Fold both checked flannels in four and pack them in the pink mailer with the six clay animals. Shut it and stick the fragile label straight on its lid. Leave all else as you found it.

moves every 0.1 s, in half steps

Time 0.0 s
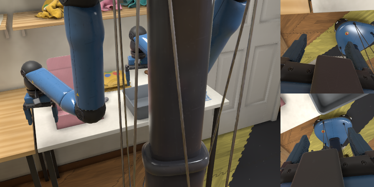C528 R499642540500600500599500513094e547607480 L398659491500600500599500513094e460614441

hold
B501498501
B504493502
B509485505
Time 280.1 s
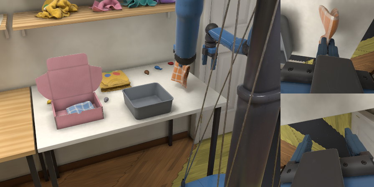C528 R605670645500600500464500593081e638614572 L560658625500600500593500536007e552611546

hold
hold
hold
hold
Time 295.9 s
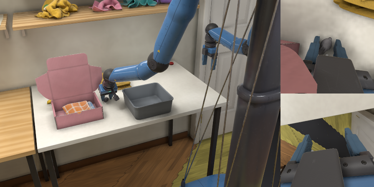C528 R605670645500600500464500593081e638614572 L449695602479584550592500539033e520611531

hold
L500498500500500500497
hold
L500500500500500500497
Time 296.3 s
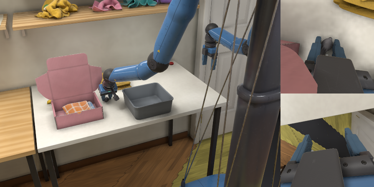C528 R605670645500600500464500593081e638614572 L449695602479584550592500539028e520611531

hold
L500500500500500500497
hold
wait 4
L505488491
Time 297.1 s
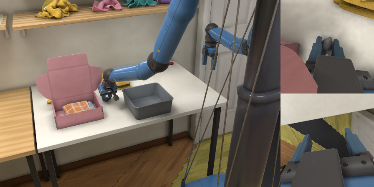C528 R605670645500600500464500593081e638614572 L449695602479584550592500539027e520611531

L510474483
L512460475
L513450470500498500500
L510444467498496499500
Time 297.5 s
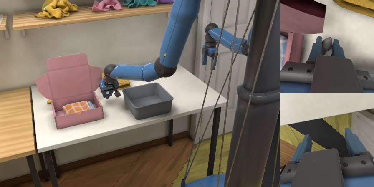C528 R605670645500600500464500593081e638614572 L452686596478584550592500540027e528615525

L506438466497494498500
L500438468497494498500
L499442469497492498500
L495460469497490498500
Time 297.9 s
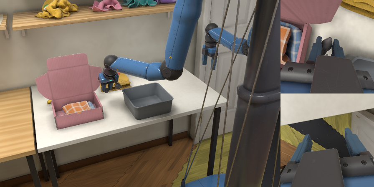C528 R605670645500600500464500593081e638614572 L452673588477586546589500545027e533616520

L488478470498486499500
L472490469499482497500
L455496469498480496500
L440500467497480498500
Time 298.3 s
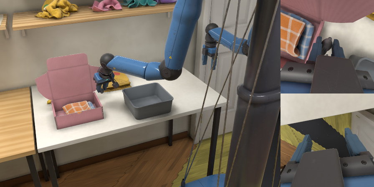C528 R605670645500600500464500593081e638614572 L444671581472587541582499557027e532616520

L432500470498480499500
L431498471498480499500
L435500473496480500500
L439512478496482500500
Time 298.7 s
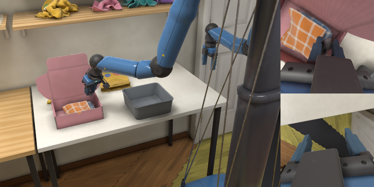C528 R605670645500600500464500593081e638614572 L429671575467588535573500569027e523614522

L442524480498486499500
L449534484498488499500
L458540489498488499500
L472540493500492500500
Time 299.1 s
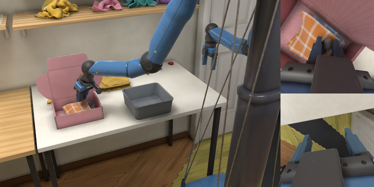C528 R605670645500600500464500593081e638614572 L419680572465588531566500575027e513610525

L486534496500496500500
L494530499
L496526502
L498520503
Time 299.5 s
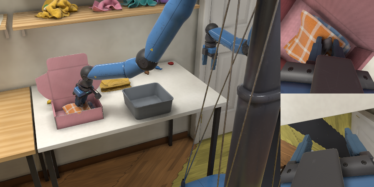C528 R605670645500600500464500593081e638614572 L417686572465588531565500576027e508607527

L499516502
L500508500
hold
hold
hold
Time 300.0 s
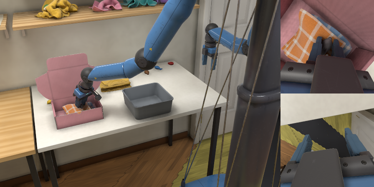C528 R605670645500600500464500593081e638614572 L417688572465588531565500576027e507607527

hold
L499500502
L499500502500500500496
L500498500500500500509
L500498500500500500513
L500498500
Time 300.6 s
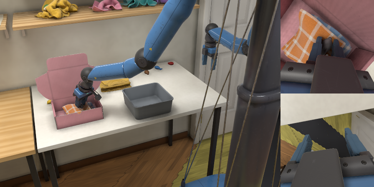C528 R605670645500600500464500593081e638614572 L417688573465589531565500576027e507607527

L500494500499500502514
L505480496
L510466492498502499500
L513458486497502498500
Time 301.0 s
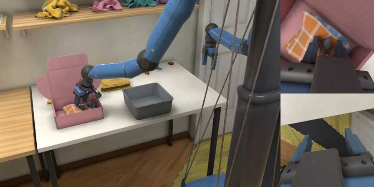C528 R605670645500600500464500593081e638614572 L418684572465589530566501575041e510608526

L514454487494506499503
L519456488487514499500
L522456490478522501500
L527460490474526501500
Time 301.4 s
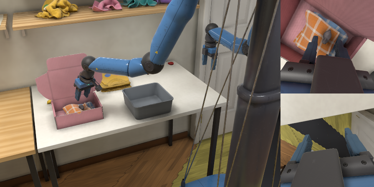C528 R605670645500600500464500593081e638614572 L422674569468591524573508568044e515611525

L528464491473526503500
L529472489473526503500
L529480489474528501503
L527486490476526502500
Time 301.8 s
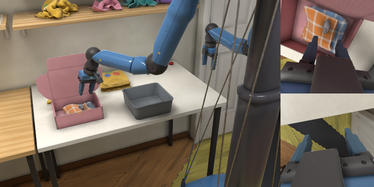C528 R605670645500600500464500593081e638614572 L428667567470595512585521548044e518612525

L527490493476526505500
L528494491478526506500
L528496491478526506500
L528496491478526506500
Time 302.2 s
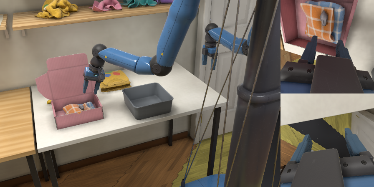C528 R605670645500600500464500593081e638614572 L435666565467594501591531526047e524614525

L529494494478526506500
L528496491478528506500
L526496492478528506503
L527498493480526507500
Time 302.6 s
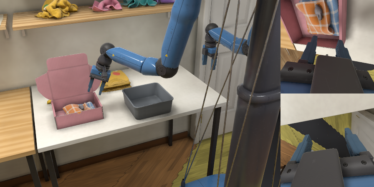C528 R605670645500600500464500593081e638614572 L441665563462592493593538500047e530615523

L526498492480526507500
L526500492478526506500
L522498494478526506500
L522500494478524501500
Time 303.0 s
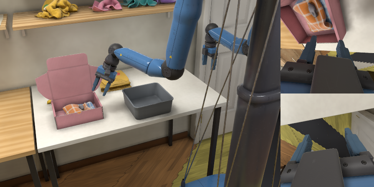C528 R605670645500600500464500593081e638614572 L446664562456589487588540475050e535617521

L520500493480522498500
L520500493480522498500
L519500495480522498500
L519500495479522497500
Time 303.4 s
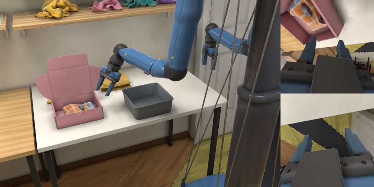C528 R605670645500600500464500593081e638614572 L451664561454587481583534455050e538617519

L518500492479522497500
L517500494480522498500
L517500494481522496500
L516502496480522495500
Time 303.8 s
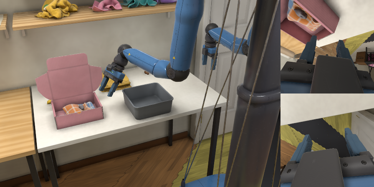C528 R605670645500600500464500593081e638614572 L455664559453585475574523437050e540617518

L516502496479522497500
L515502495480522498500
L515502495480522498500
L514502496480522498500
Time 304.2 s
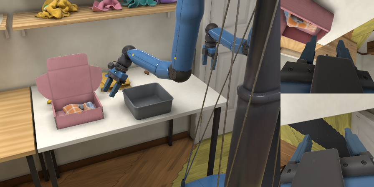C528 R605670645500600500464500593081e638614572 L458665558450581471562510422050e542618517

L511502497483520497500
L509502496488514497500
L506502497491510499500
L503502499496506500500
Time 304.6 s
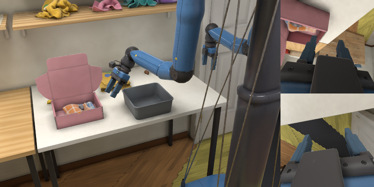C528 R605670645500600500464500593081e638614572 L460665558447579468552501415050e544618516

L500500500498502499500
hold
hold
hold
B500500498
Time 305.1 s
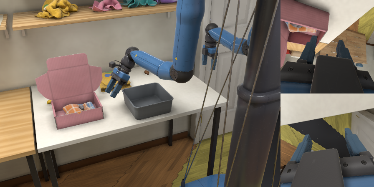C528 R605670645500600500464500593081e638614572 L460666558447579468551500414050e544618516

B501499496
B501499493
B502499490
B502499487
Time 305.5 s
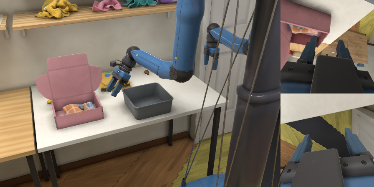C528 R608670646500600500466500594081e639614572 L462666561447579469550500413050e544618518

B503498485
B503498484
B503498485
B502498485
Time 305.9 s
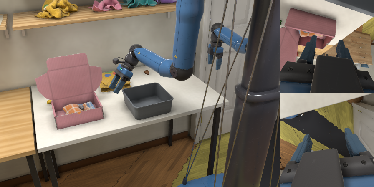C528 R615670647500600500470500595081e643614572 L464666569445579472546500411050e545618522

B502498485
B502498486
B502498489
B502499492
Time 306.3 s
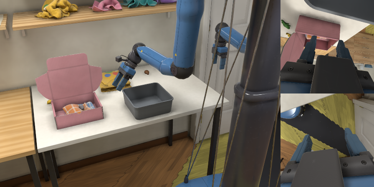C528 R621670648500600500474500597081e646614571 L467666576444579474542500409050e546618526

B501500494
hold
hold
hold
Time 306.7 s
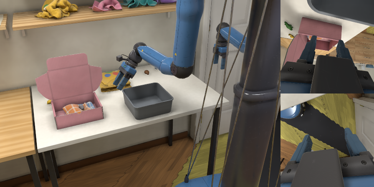C528 R622670648500600500475500597081e646614571 L468666578444579475541500409050e546618526

hold
hold
hold
hold
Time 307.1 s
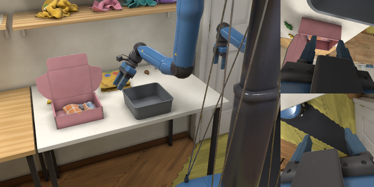C528 R622670648500600500475500597081e646614571 L468666578444579475541500409050e546618526

hold
hold
hold
hold
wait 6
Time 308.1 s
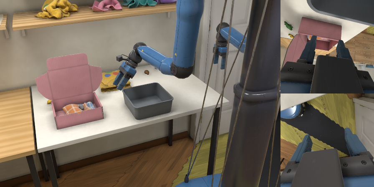C528 R622670648500600500475500597081e646614571 L468666578444579475541500409050e546618526

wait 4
B500500498
B500501488
B500502473
B501504459
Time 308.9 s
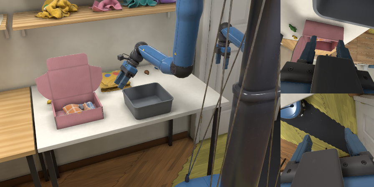C528 R627670647500600500479500598081e648614570 L470666583443579477537500407050e546618529

B501504447
B501505438
B501505433
B501506432
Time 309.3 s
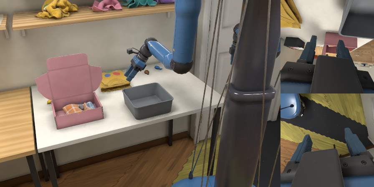C528 R649670641500600500497500600081e655614561 L483666607440579488520500402050e547618540

B501505434
B501505441
B501504452
B501503465
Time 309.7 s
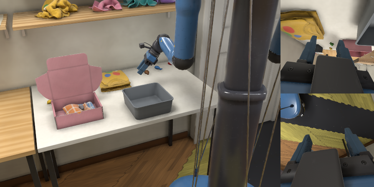C528 R668670631500600500515500599081e660614551 L499665628438579499502500400050e550618550

B501501480
hold
hold
hold
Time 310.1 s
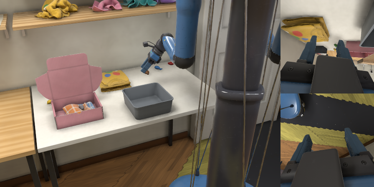C528 R672670629500600500519500598081e661614550 L503666632438579501498500400050e551618552

hold
R500500500
R500504500 L500498500
R500510500e500510500 Le500510500
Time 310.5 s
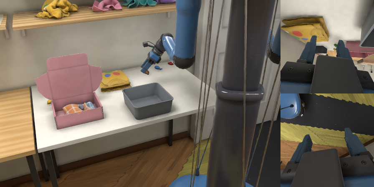C528 R672671629500600500519500598081e661614550 L503665632439579501498500400050e551618552

R500514500e500518500 Le500518500
R500516500e500522500 Le500522500
R500522500e500524500 Le499524502
R500528500e500528500 L500498500e499528502
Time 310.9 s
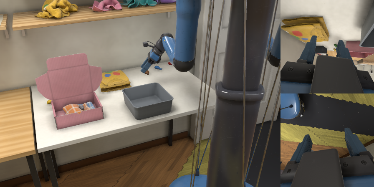C528 R672675629500600500519500598081e661619550 L503665631439579501498500400050e551622552

R500530500e500532500 Le501532503
R500532500e500534500 Le500534504
R500536500e500538500 Le499538506
R500540500e500540500 Le499540506
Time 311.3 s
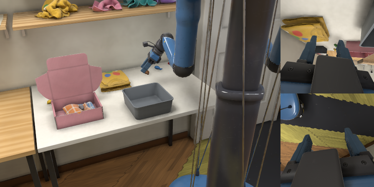C528 R672683629500600500519500598081e661627550 L503665632439579501498500400050e551630553

R500540500e500542500 Le498540508
R500540500e500540500 Le499540509
R501542498e500540500 Le498540511
R501542498e501540498 Le497540512
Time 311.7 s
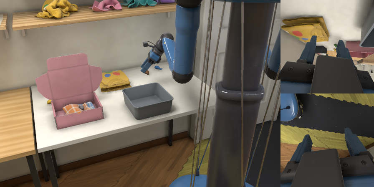C528 R672692629500600500519500598081e661636550 L503665631439579501498500400050e551639554

R500542500e500540500 Le497540512
R500540500e500540500 Le499538513
R500536500e500540500 Le498538515
R500534500e500540500 Le498538515
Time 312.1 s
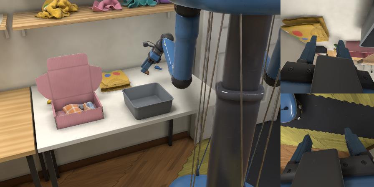C528 R672701629500600500519500598081e661645550 L503665631439579501498500400050e550647557

R500532500e500538500 L500500500e498534515
R500528500e500530500 Le499528513
R500524500e500526500 Le498524511
R498520499e500520500 Le498520511
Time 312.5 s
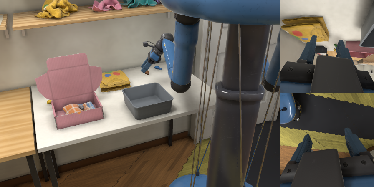C528 R672708629500600500519500598081e661652550 L503665631439579501498500400050e550654560

R498516499e500516500
R500512500e500510500 L500502500
hold
hold
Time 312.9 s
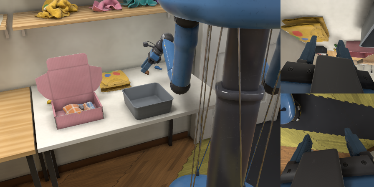C528 R672710629500600500519500598081e661654550 L503665632439579501498500400050e550656561

hold
L480502495499494502500
L457504494499488502500
L438506491500484504500
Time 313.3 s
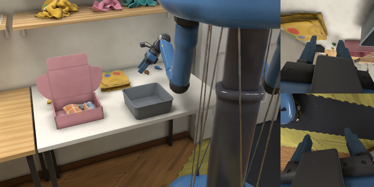C528 R672710629500600500519500598081e661654550 L497666631438578497504499400050e549656562

L424508488500480504500
L419510485500478504500
L420510483499478506500
L420510483500480507500
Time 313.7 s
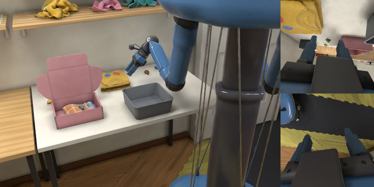C528 R672710629500600500519500598081e661654550 L479668627436576486521499402050e544655567

L420512483500480507503
L420512483499480506500
L420514483499482506500
L421516481500486504500
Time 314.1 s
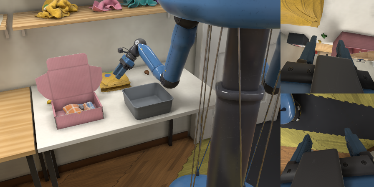C528 R672710629500600500519500598081e661654550 L461672623436573476535500406053e538653571

L421516481499490502500
L422518480499492502500
L423520478501492503500
L423520478500490504500
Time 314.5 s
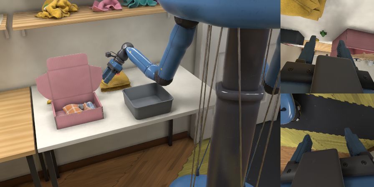C528 R672710629500600500519500598081e661654550 L443676618437572471542500409053e530650574

L423520478500492504500
L423522478499494502500
L424522476500496500500
L425522474502498501500
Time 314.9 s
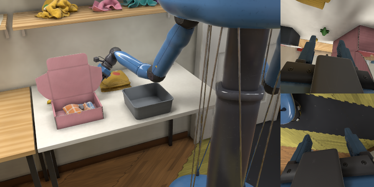C528 R672710629500600500519500598081e661654550 L426681613438571467546499411053e521646577

L427524474
L432522474
L440520476
L453516482
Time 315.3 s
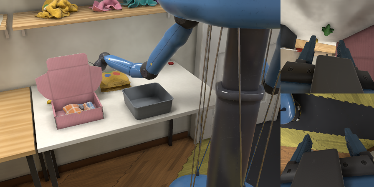C528 R672710629500600500519500598081e661654550 L412686607437571467546500411053e512642577

L467512485
L483506493
hold
hold
L500498500
